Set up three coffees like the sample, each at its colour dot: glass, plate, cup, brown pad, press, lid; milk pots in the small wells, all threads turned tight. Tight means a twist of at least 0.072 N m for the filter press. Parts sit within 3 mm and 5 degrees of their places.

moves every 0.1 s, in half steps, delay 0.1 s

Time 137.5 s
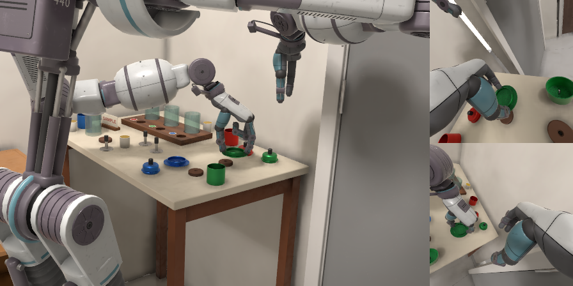C517 R547579627500600500524500597072t522512653i534604655m510604654e595510499 L517626654500600500401500510034t521479653i521405655m509445579e382593639

L443474601500482500500
L443474601500482500500
L445474602500480500500
L445476602502480502500
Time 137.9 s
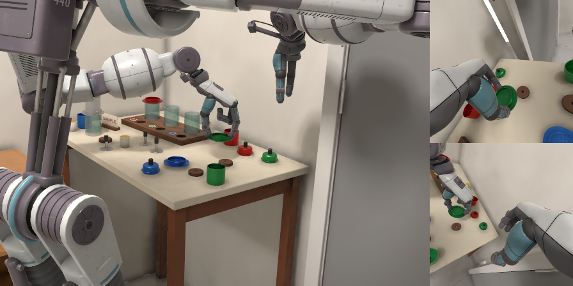C517 R547579627500600500524500597072t522512653i534604655m510604654e595510499 L505621674500600500400500498034t521479653i521405655m509445579e373588644

L445474602502482502500
L445474602500482500500
L443476601500482500500
L443476601500482500500
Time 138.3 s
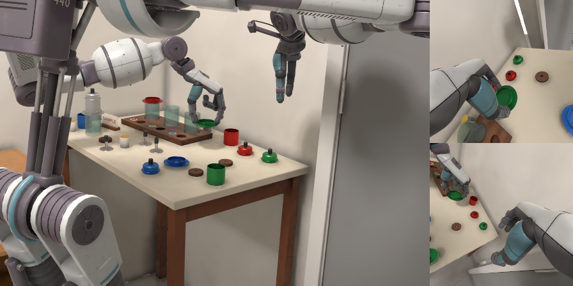C517 R547579627500600500524500597072t522512653i534604655m510604654e595510499 L494615695500600500401500485034t521479653i521405655m509445579e366583648

L443472601502482500500
L445474602502482500500
L445476600502482500500
L445474602500480500500
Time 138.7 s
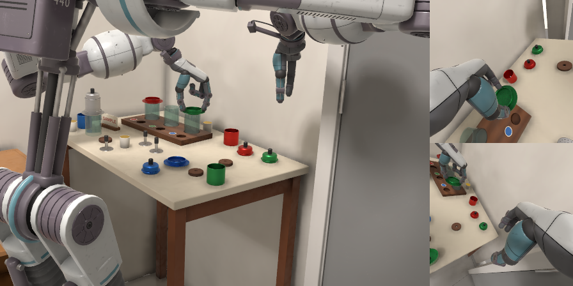C517 R547579627500600500524500597072t522512653i534604655m510604654e595510499 L482610715500600500404500472034t521479653i521405655m509445579e362577652

L445474602500480500500
L443476601502482500500
L446486598502482500500
L448502594502482500500
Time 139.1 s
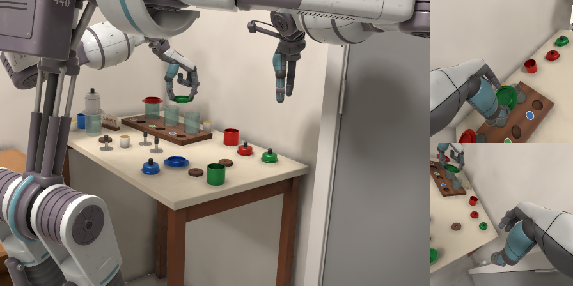C517 R547579627500600500524500597072t522512653i534604655m510604654e595510499 L471605735501600499408500460034t521479653i521405655m509445579e361572656

L461522572502486502500
L476534540
L494530513502498500500
hold
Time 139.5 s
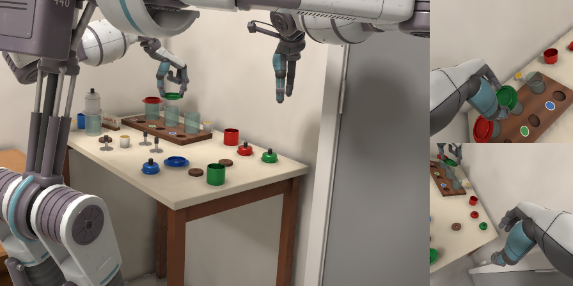C517 R547579628500600500524500597072t522512653i534604655m510604654e595510499 L462609750500600499412500452034t521479653i521405655m509445579e362569658

hold
hold
hold
L500502500
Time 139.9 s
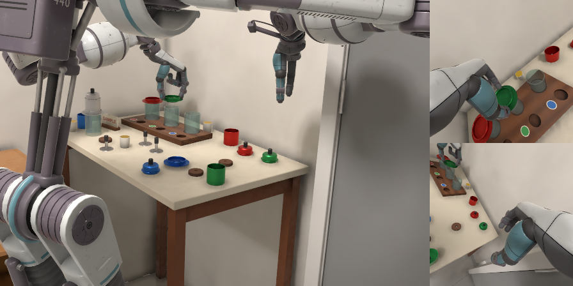C517 R547579627500600500524500597072t522512653i534604655m510604654e595510499 L462610750500600500413500452034t521479653i521405655m509445579e362570658

hold
L500504500
L498512498502500500500
L498520498504500499500
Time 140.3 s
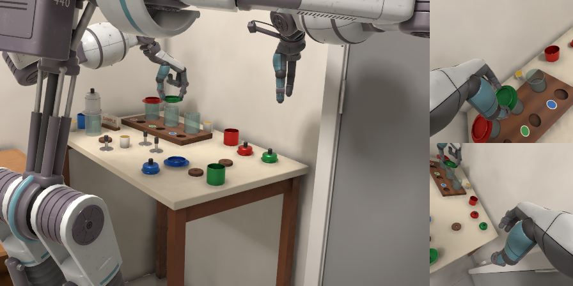C517 R547579627500600500524500597072t522512653i534604655m510604654e595510499 L462611750500600501412500452034t521479653i521405655m509445579e362570657

L498524498
L500518500
L500514500
L500514500
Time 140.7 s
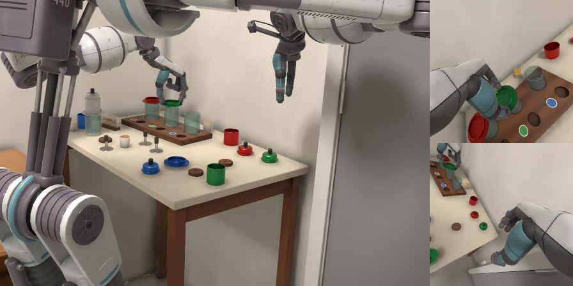C517 R547579627500600500524500597072t522512653i534604655m510604654e595510499 L462615750501600502412502452034t521479653i521405655m509445579e361572656

L500516500
L500514500
hold
hold
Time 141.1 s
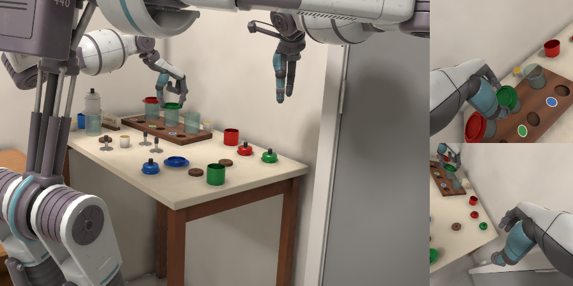C517 R547579627500600500524500597072t522512653i534604655m510604654e595510499 L462617750501600502413502452034t521479653i521405655m509445579e362572656

hold
Rt500499500i500501500m499499500
Rt499494501i497507501m498487497
Rt499485501i493515501m498464477
Rt500479499i491521498m499455454
Rt501481498i493515498m500466449
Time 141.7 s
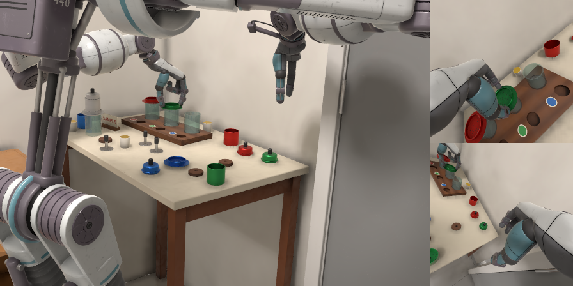C517 R547579627500600500524500597075t521502654i529616656m508577641e595510499 L462617750501600502413502452034t521479653i521405655m509445579e362572656

Ri495510497
Ri497504499m501496486
Rm501499493
Rm501500495
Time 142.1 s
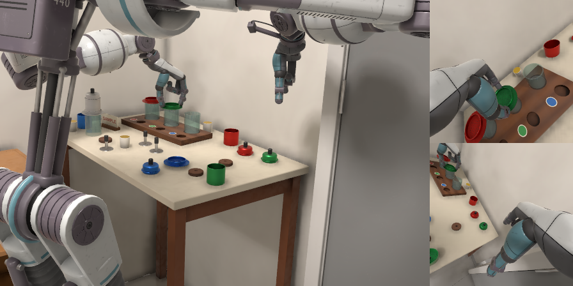C517 R547579627500600500524500597084t522487652i522628654m508554598e595510499 L462617750501600502413502452034t521479653i521405655m509445579e362572656

Rm500501496
R498494502t500507501i500498500 Lt501494499i501507499
R491484504t500511501i500494501 L500502500500498500500t500499500i500501500
R476490512500498500500t499513501i499492502 Lt500501500i500499500
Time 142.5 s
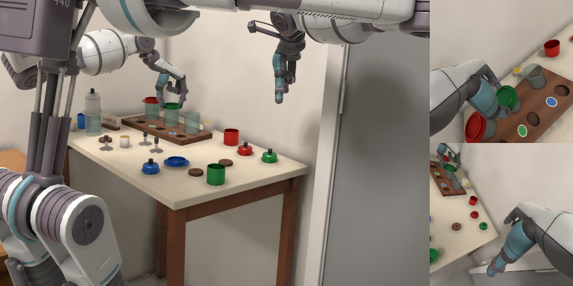C517 R547579627500600500524500597083t522488652i522628653m508554593e595510499 L462617750501600502413502452034t521479653i521405655m509445579e362572656

R447514521t499511500i499491501 L500500500500498500500
R426544529t500511500i500489501 Lt500501500i500499500
R415558533500498500500t500511500i500489500e497536585 L500500502t500501500i500499500
R413562533t500511500i500490500e492538588 L498492502t500505500i500495500
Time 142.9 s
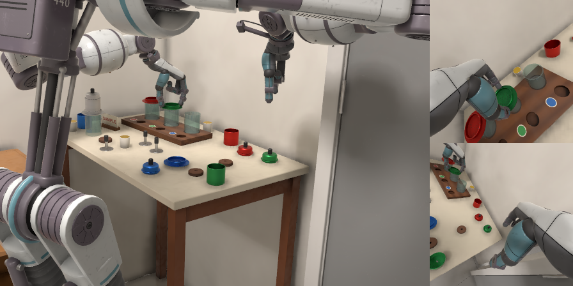C517 R538581631500600500523500597062t521504653i521616655m508555593e595512508 L462617750501600502413501450037t521481653i521403655m509445579e361573655

R413562533500498500500t500506500i500490500e488544589 L494478501t500505500i500495500
R413562533t500504500i500490500e482550588 L475462504t500505500m500500501
R413564533500498500500t500503500i500496500e478552587 L438458507t500501500i500499500m500501506
R413562533t500503500i500496500e472554586 L407458510t501499500i500501500m500500507
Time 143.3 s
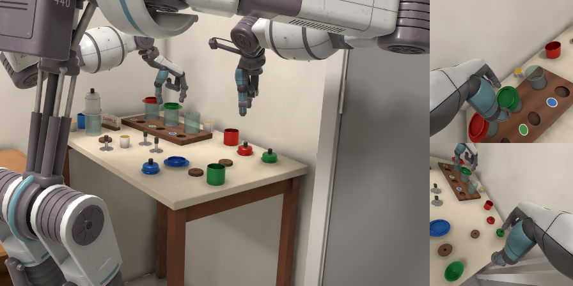C517 R521593637500600500522500598046t521513653i522604655m508555593e592521526 L460613750500600502413501450044t520485653i521399655m509445579e360571656

R411564531500498500500t500503500m500500499e469556584 L388466510m500500507
R411562531t500499500i500500499m501500500e463558583 L386468512500502500500m500500507
R413562533502498500500t500501500i500499500m500499500e457558580 L386470512m500501506
R415562533m500500501e454558577 L404470511m500501505
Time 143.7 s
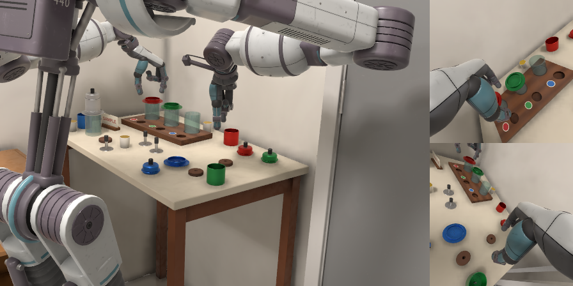C517 R500607644500600499521501598042t521515653i522600654m509555593e583535548 L437605752500600503413502451042t521485653i521399655m509445589e340565653

R415564533500498500500t500501500e448558574 L430480508
R415564531500498500500e444558571 L461490503i500501500m500500501
R417560532e444554565 L483496503
R430552526502498500500e450546552 L496500501
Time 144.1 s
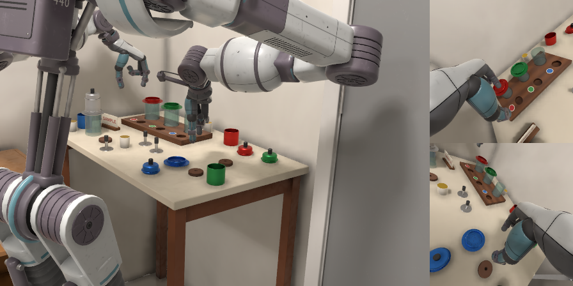C517 R485618650500600499520501598041t521516653i522600655m508554593e575544559 L424601753501600503413502451042t521485653i521400655m509446593e334563652

R450536517
R472520511
hold
R498502502
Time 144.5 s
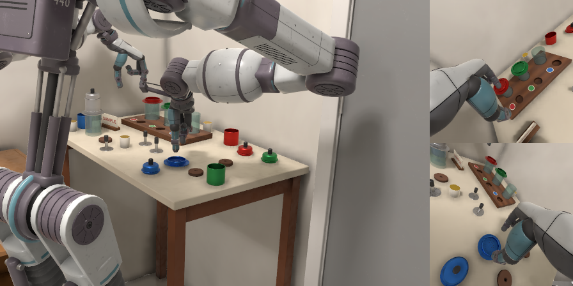C517 R474626654500600500519500598041t521516653i522600655m508555593e567551567 L424601754500600503413502451041t521485653i521400655m509446593e334563652

hold
hold
R498504498
R498510498
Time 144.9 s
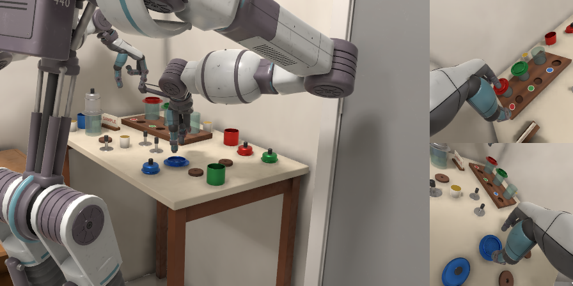C517 R474627655500600500519500598041t521516653i522600655m508555593e566551567 L424601754500600503413502451041t521485653i521400655m509446593e334563652

R496518497
R496524497
R496532497
R498536500e494514501
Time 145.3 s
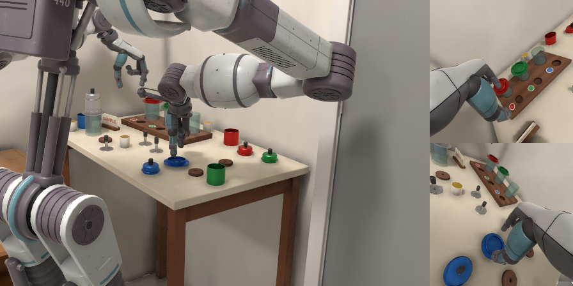C517 R473631654500600500519500598041t521516653i522600655m508555593e566553567 L424601754500600503413502451041t521485653i521400655m509446593e334563652

R500536500
R500532500
R500524498
R500514500
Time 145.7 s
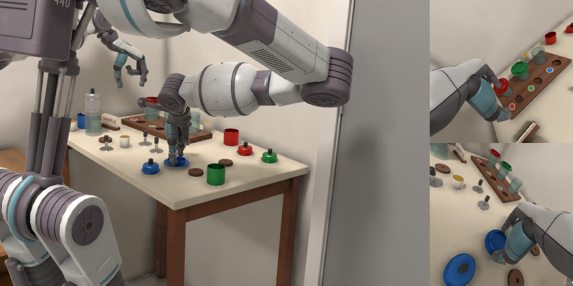C517 R473638654500600500519500598041t521516653i522600655m508555593e564557566 L424601754500600503413502451041t521485653i521400655m509446593e334563652

R500508500
hold
hold
hold
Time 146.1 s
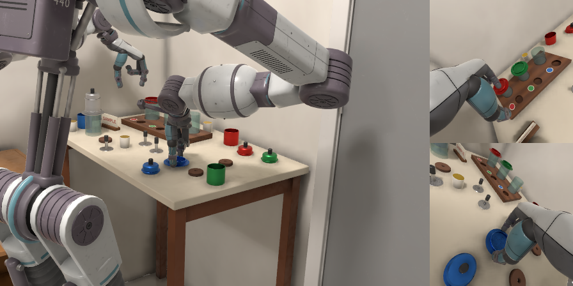C517 R473638654500600500519500598041t521516653i521600655m508555593e564557566 L424601753500600503413502451041t521485653i521400655m509446593e334563652

Ri500500499
Rt500503500
R500504500t500505500
R500502500
Rt501500500i500499501m500500499
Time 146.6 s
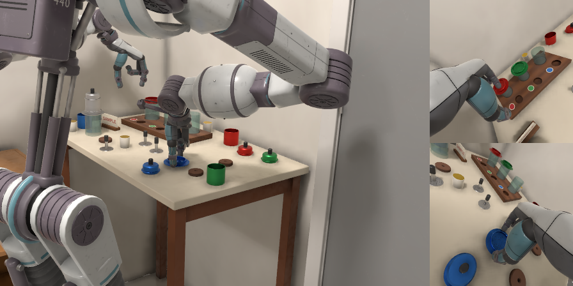C517 R473638654500600500519500598040t521517653i521600654m508555593e564557566 L424601753500600503413502451041t521485653i521400655m509446593e334563652

Rt501504500i501494501m500500498
Rt501505500i501493500m500499496
Rt501506500m500499496
Rt501508499i500494499m500500496
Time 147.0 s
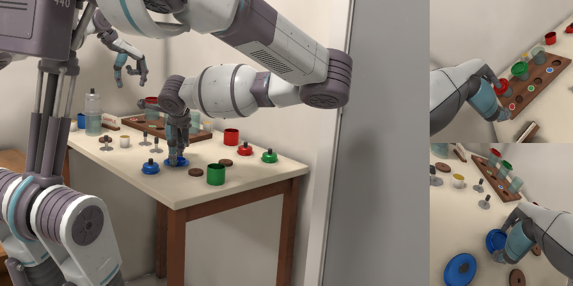C517 R473638654500600500519500598037t521518653i522597655m508554591e564557566 L424601754500600503413502451041t521485653i521400655m509446593e334563652

Rt501509499i500494499m500500496
Rt501509499i501492500m500500496
Rt500510499i501491499m500500496
R502502500t500511499i501489499m500500496
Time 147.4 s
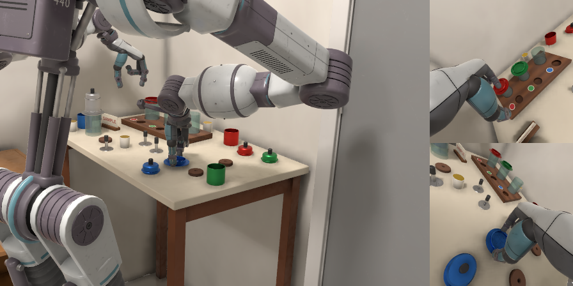C517 R473638654500600500519500598034t522520653i522595654m508554586e564557566 L424601754500600503413502451041t521485653i521400655m509446593e334563652

R502490500t500512499i501488499m500500496
R501472504
R503444527m500501497e504464523
R505426550e501450537
